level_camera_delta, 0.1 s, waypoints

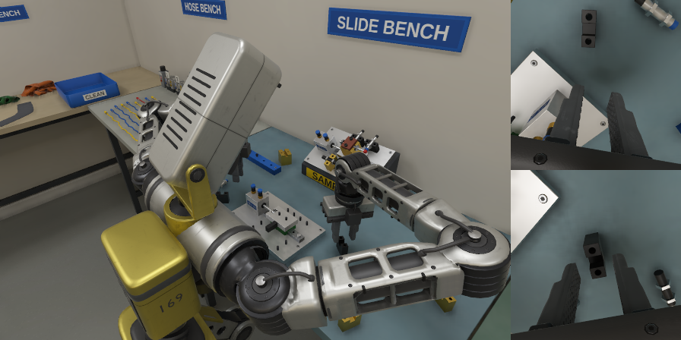R 190 600 578, 0 100 0, 99 0 13, 34. L -90 558 815, 0 100 0, 29 0 96, 25. Base. Camera 659, -3 55 83, 100 6 0

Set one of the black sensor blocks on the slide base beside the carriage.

R500500500 L483514520501460500500 B500500500
